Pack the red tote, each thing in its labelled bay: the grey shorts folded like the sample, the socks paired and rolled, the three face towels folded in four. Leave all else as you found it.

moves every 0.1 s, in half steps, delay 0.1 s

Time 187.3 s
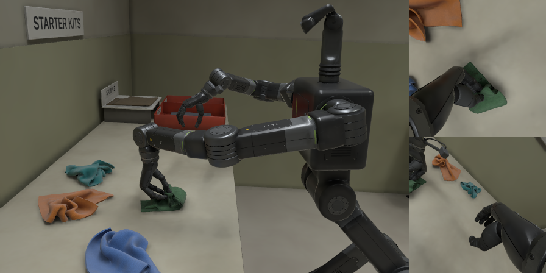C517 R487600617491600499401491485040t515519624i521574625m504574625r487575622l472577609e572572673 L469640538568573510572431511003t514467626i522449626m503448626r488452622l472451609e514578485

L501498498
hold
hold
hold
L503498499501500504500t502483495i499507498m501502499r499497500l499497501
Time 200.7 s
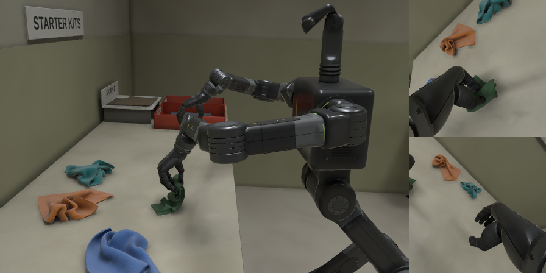C517 R487600617491600499401491485040t515519624i521574625m504574625r487575622l472577609e572572673 L477632539525597502597475506009t515473626i521450625m504448626r487451622l472451609e515569464

L487498496503492465500
L479504493503490465500t501475493m500506498
L473506493502492467500
L470510490504492470500i498510496
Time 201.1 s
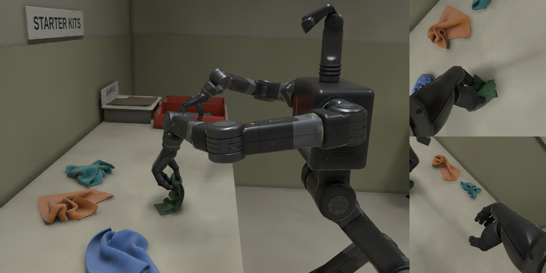C517 R487600617491600499401491485040t515519624i521574625m504574625r487575622l472577609e572572673 L476632538544590505589456509009t515473626i522450625m504449626r487451622l472451609e514570469

L469512492504492474500m501506497
L473516491504492482500
L477516493502494488500
L484514493500496494500
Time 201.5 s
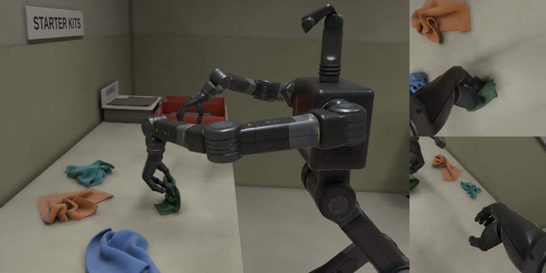C517 R487600617491600499401491485040t515519624i521574625m504574625r487575622l472577609e572572673 L470634537560579510578439512009t515474626i521451625m504449626r488451622l472451609e514573477

L487512494499498496500
L491510495501498498500
L493508496501498498500
hold
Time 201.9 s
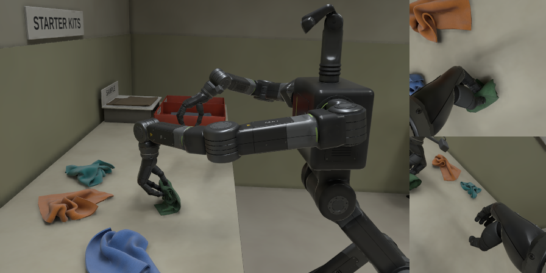C517 R487600617491600499401491485040t515519624i521574625m504574625r487575622l472577609e572572673 L467637536564576512575435514009t515474626i521451625m504450626r488452622l472451609e514574481

hold
hold
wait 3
L501496496
hold
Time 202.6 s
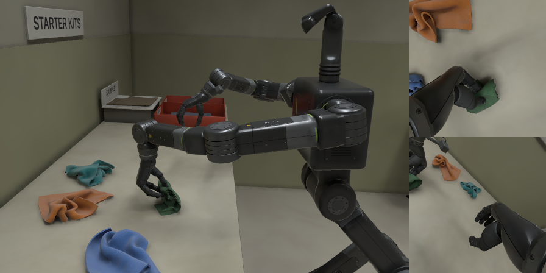C517 R487600617491600499401491485040t515519624i521574625m504574625r487575622l472577609e572572673 L466637536564576512574435514009t515474626i521451625m504450626r488452622l472451609e514574482

hold
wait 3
L499498496501500498500
L498500493501498496500
L495502490501496496500
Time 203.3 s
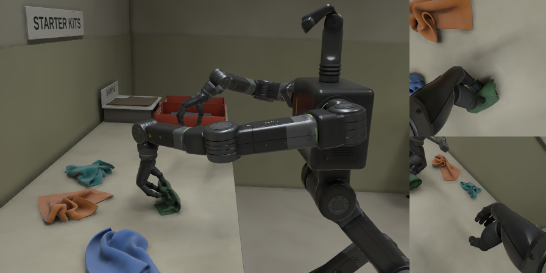C517 R487600617491600499401491485040t515519624i521574625m504574625r487575622l472577609e572572673 L466637536564576512574435514009t515474626i521451625m504450626r488452622l472451609e514574482

L494504485501494496500
L490504484502494494500
L492506485502494494500
L494508487502496494500
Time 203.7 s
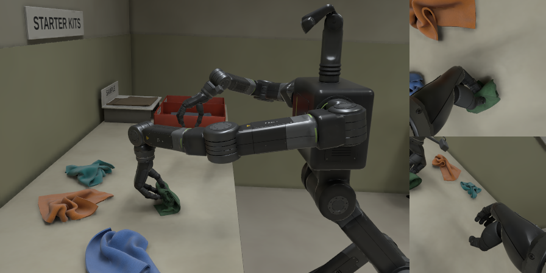C517 R487600617491600499401491485040t515519624i521574625m504574625r487575622l472577609e572572673 L465638534566574515572432516009t515474626i521451625m504450626r488452622l472451609e514575483

L495510488501496496500
L495510490501496496500
L496508492
hold
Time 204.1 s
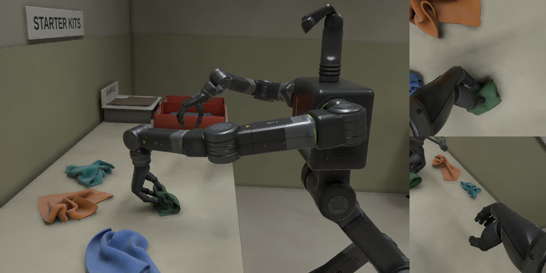C517 R487600617491600499401491485040t515519624i521574625m504574625r487575622l472577609e572572673 L463640532568571517569430518009t515474626i521451625m504450626r488452622l472451609e514576486

hold
L503498497
hold
hold
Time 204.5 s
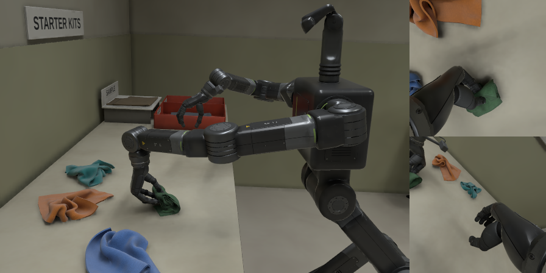C517 R487600617491600499401491485040t515519624i521574625m504574625r487575622l472577609e572572673 L463641532568571518569429518009t515474626i521451625m504450626r488452622l472451609e514576486

hold
L501498498499500504500t501481495i500502499m500499499r499495501l498494502
L499498497497500510500t501499498i501484502m499482501r499482502l497479503
L499498497496500513500t500514499i500472502m499472501r500468500l500471501
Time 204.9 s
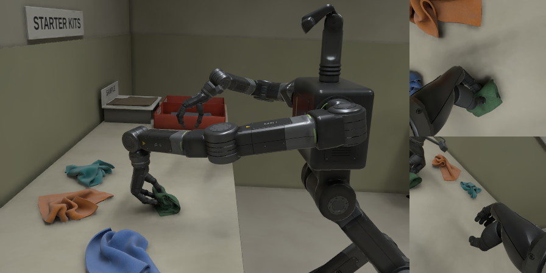C517 R487600617491600499401491485040t515519624i521574625m504574625r487575622l472577609e572572673 L463641531567572517570431518010t514473626i521449626m504447626r487448623l471447611e514576486

L497496497496500518500t500519498i500469498m500471499r500475499l502475499
L497496497496498520500t500518498i499478497m500482498r501486498l502485498
L497494497494498523500t500508499i500490498m500493499r501492498l501490498e499486464
L501492498493500527500t500502500i500498500
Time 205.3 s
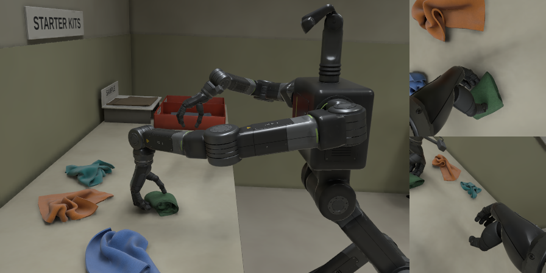C517 R487600617491600499401491485040t515519624i521574625m504574625r487575622l472577609e572572673 L462641531560579515576438520057t515489624i521418625m504417626r487420623l472419611e514576480

L501488498492500531500
L503486499494500532500
L503482499494500532500
L504476499493500534500
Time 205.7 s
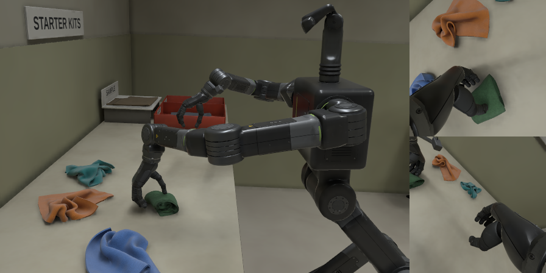C517 R487600617491600499401491485040t515519624i521574625m504574625r487575622l472577609e572572673 L461640531542590511587457523060t515491624i521416625m504416626r488415621l472413609e514573473

L509470499491500535500
L513466500490500537500
L516462501490500537500e499468483
Re500496500 L520462502491500535500
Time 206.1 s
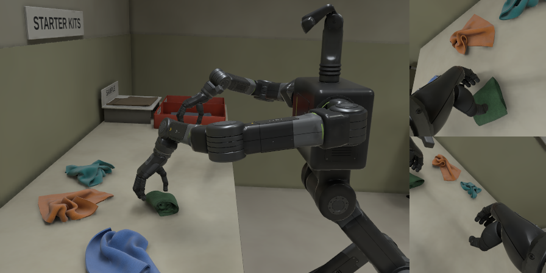C517 R487600617491600499401491485040t515519624i521574625m504574625r487575622l472577609e572572673 L461634531519598505595480525060t515491624i521416625m504416626r488415621l472413609e515569467

L522466503493500529500
L522472505494500523500
L516486501
L508492501
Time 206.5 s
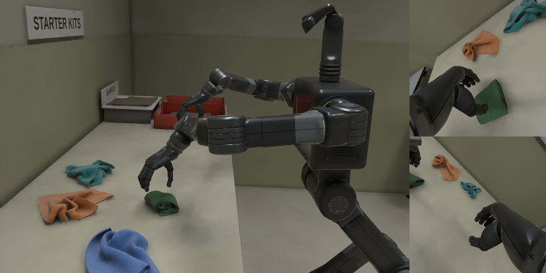C517 R487600617491600499401491485040t515519624i521574625m504574625r487575622l472577609e572571674 L464629532501600500597499526060t515491624i521416625m504416626r488415621l472413609e515564464

L503496499500500500500
hold
hold
L507500498499500502500t500495500i500505500m500505500r500505500l500505500
L514500496t500494500i500502500m500502500
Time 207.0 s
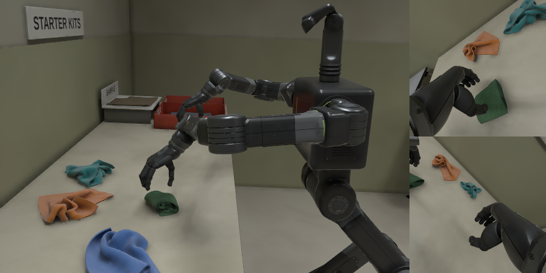C517 R487600617491600499401491485040t515519624i521574625m504574625r487575622l472577609e572571673 L464629532500600500597500526060t515491624i521416625m504416626r488415621l472413609e515564464

L522504497499502504500t500497500m500502500r500502500l500501500
L528504497500502506500t500498500i500502500m500501500r500501500l500501500
L535510497499502510500t500493500i500505500m500503500
L537512495497500510500t500499500i500501500m500501500
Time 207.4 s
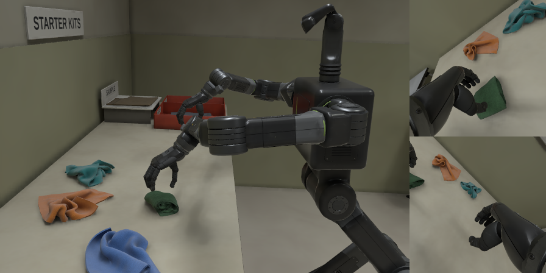C517 R487600617491600499401491485040t515519624i521574625m504574625r487575622l472577609e572571674 L468629532497600500597503525052t515486624i521419625m504419626r488419621l472417609e515564463

L539518496496500511500t500501500i501500500m500501500
L535520497496502511500i500499500
L530526497498502514500e499512508
L522530497498502514500
